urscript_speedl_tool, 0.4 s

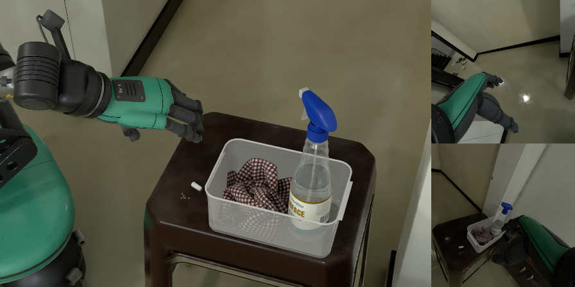R -89 672 749, 13 95 30, 97 -19 16, 65, tips 16 12 126, 21 89 127, 4 93 125, -12 95 122, -28 97 106. L -232 709 1345, 0 100 0, -88 0 -48, 96, tips 15 12 123, 21 -106 124, 4 -106 125, -13 -107 122, -28 -104 102. Camera 1482, -1 69 73, 100 1 0

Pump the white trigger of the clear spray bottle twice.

speedl(in_tool([-0.006, 0.083, 0.037, -0.37, 0.35, 0.48]), a=5) # right
rq_move(52) # right
set_thumb([0.000, -0.004, -0.004]) # right
set_index([0.000, 0.000, -0.002]) # right
set_middle([0.000, -0.002, 0.000]) # right
set_ring([0.000, 0.000, 0.000]) # right
set_little([0.000, -0.002, 0.000]) # right
speedl(in_tool([0.000, 0.000, 0.000, 0.00, 0.00, 0.00]), a=5) # left
rq_move(0) # left
set_thumb([0.000, 0.000, 0.000]) # left
set_index([0.000, 0.000, 0.000]) # left
set_middle([0.000, 0.000, 0.000]) # left
set_ring([0.000, 0.000, 0.000]) # left
set_little([0.000, 0.000, 0.000]) # left
